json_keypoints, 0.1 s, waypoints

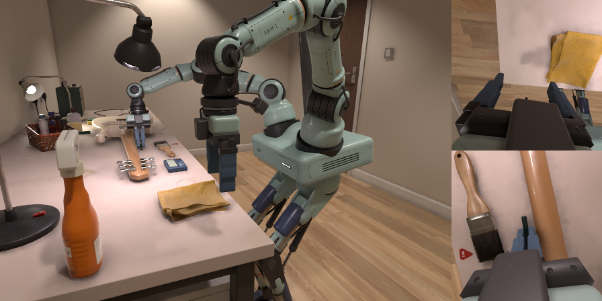R 473 -296 17, 1 41 -91, 100 -3 0, 9. L 378 413 116, 0 0 -100, -9 -100 0, 90. Camera 559 919 320, -34 -90 -27, -93 36 0
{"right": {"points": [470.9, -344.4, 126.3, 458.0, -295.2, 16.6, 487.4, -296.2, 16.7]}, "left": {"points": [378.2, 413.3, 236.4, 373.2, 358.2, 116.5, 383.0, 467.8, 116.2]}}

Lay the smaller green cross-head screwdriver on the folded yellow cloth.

{"right": {"points": [470.5, -344.7, 166.2, 459.0, -295.3, 56.6, 486.3, -296.3, 56.7]}, "left": {"points": [378.4, 412.5, 236.9, 374.0, 357.3, 117.1, 383.5, 466.9, 116.8]}}
